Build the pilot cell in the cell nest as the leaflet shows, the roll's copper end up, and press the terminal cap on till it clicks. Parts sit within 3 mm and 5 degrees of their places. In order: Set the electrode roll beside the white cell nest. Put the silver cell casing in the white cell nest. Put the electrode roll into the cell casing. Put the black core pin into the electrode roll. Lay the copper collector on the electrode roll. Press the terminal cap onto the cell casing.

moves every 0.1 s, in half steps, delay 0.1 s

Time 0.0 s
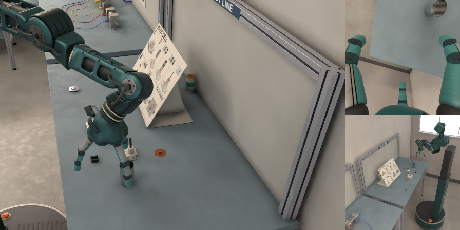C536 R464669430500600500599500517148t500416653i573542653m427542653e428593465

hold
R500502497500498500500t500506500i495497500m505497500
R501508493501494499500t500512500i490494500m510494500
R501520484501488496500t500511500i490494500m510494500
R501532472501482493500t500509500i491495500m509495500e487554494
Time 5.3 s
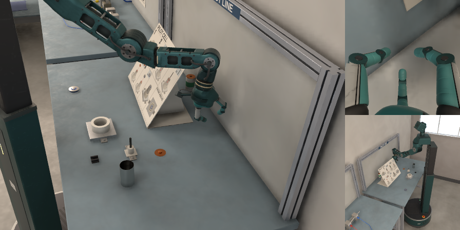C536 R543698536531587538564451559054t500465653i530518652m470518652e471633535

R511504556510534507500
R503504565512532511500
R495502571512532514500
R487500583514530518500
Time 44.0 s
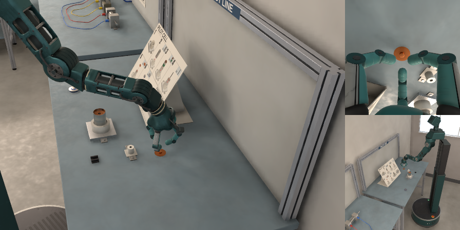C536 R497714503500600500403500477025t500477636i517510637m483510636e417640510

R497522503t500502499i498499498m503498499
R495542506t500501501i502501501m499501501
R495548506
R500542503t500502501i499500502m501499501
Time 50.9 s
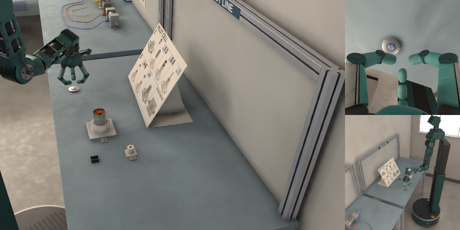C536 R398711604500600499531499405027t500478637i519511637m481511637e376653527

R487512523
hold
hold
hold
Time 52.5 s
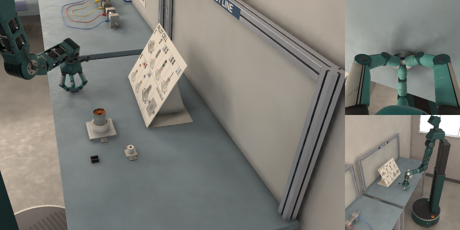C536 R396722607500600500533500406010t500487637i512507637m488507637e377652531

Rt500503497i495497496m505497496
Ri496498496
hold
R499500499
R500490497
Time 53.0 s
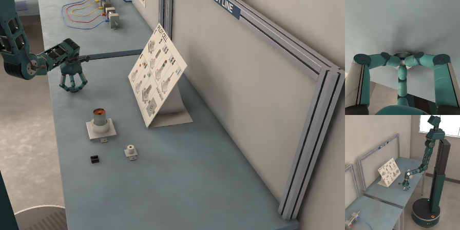C536 R397722607500600500533500406010t500486636i512507637m488507637e377652531

R505472491500502500500
R513452479500504500500
R527444452500510500500
R541444427500514500500
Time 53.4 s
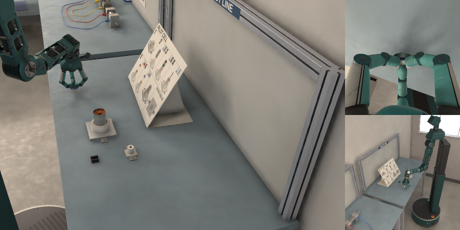C536 R399714602500600500530500405010t500486636i512507637m488507637e375653526

R549448412500518500500
R552454409499522499500
R553462408497524500500
R556466408497524500500
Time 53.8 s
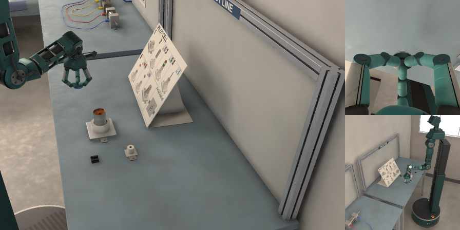C536 R410704584500600501516501401010t500486636i512507637m488507637e370653516

R555468407499526499500
R556472405499526499500
R557474404497526500500
R557476404497524500500
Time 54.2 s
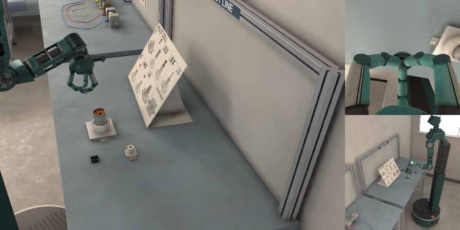C536 R421698564500600501497501400010t500486636i512507637m488507637e364653514

R557480404497524500500
R559484402499522499500
R559492402499520499500
R553500408497518500500
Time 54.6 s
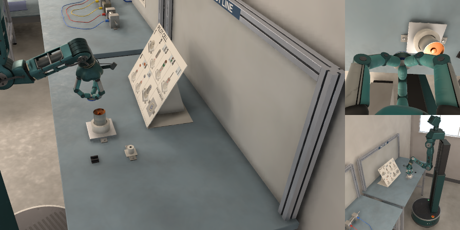C536 R432695545500600502482502402010t500486636i512507637m488507637e366653518

R540512431497512500500
R528518457497506500500
R513516479
hold
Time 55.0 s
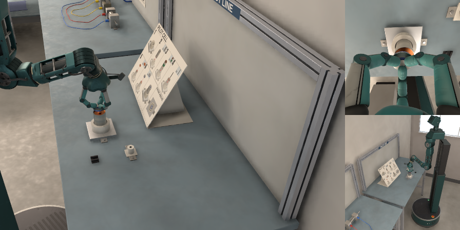C536 R438697534500600501476501403010t500486636i512507637m488507637e369653519

hold
hold
R500508500
R500514500
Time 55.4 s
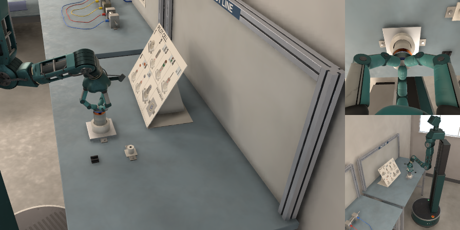C536 R438698534500600500476500403010t500486636i512507637m488507637e370653519

R500518500
R500516500
R500514500
R500512500
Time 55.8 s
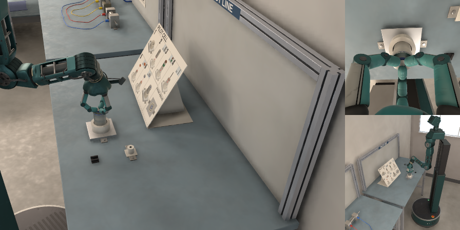C536 R438701534500600500476500403010t500486636i512507636m488507637e369653519

R500516500
R500520500i496498498
R500522500
R500524500
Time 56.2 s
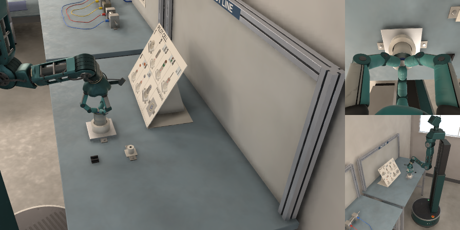C536 R438702534501600500476501403011t500486635i512507635m488507635e369653519

R500526500
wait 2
R500518500t500502500i498499500m503498500
R500512500t500500501i499500500m501500500
R500506500t500499500i501500500m499500500
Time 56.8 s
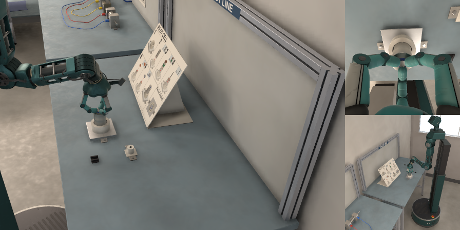C536 R438702534501600500476500403011t500486635i512507635m488507635e369653519

R500502500t500498500i502501500m498501500
R500500500t500497500i503502500m497501500
R500496500t500496501m497502501
R500484500t500489502i510506501m491505501
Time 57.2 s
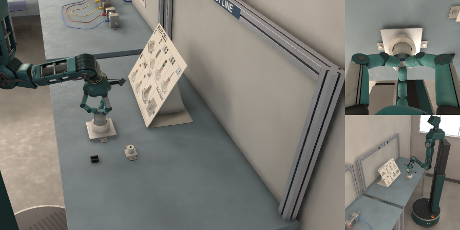C536 R438702534500600500476500403015t500484634i513508634m486508634e369654519

R500468500t500485502i513508501m487507501
R500446500t500486503i513507503m487507503
R500426500t500492502
R500414500t500497501
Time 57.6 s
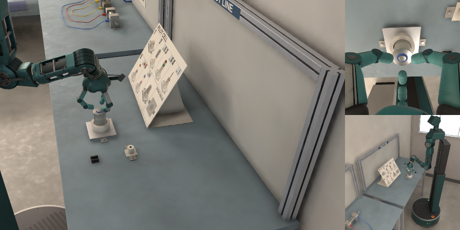C536 R438693534500600500476500403045t500469638i526515637m474515637e371653519

R500416500
R500434500
R500458500
R500480500
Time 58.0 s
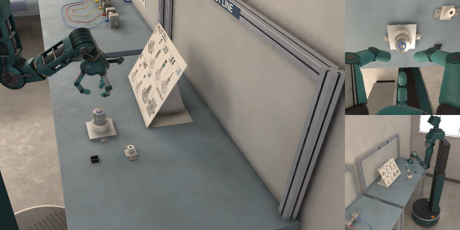C536 R438678534500600500476500403049t500467638i528516638m471516638e377653518

hold
hold
hold
hold
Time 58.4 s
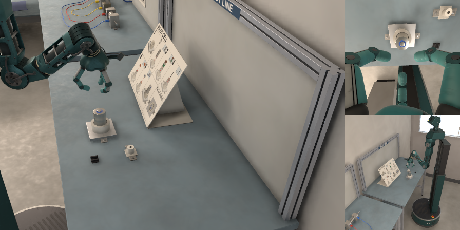C536 R438676534500600500476500403049t500467638i529516638m471516638e378653518

hold
hold
hold
hold
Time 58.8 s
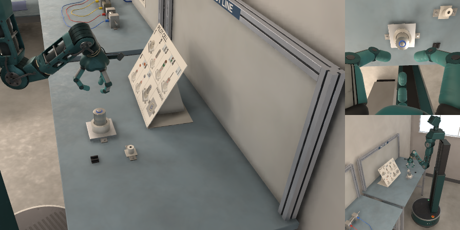C536 R438676534500600500476500403049t500467638i529516638m471516638e378653518

hold
hold
hold
hold
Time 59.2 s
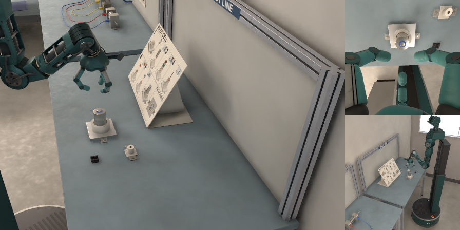C536 R438676534500600500476500403049t500467638i529516638m471516638e378653518

done
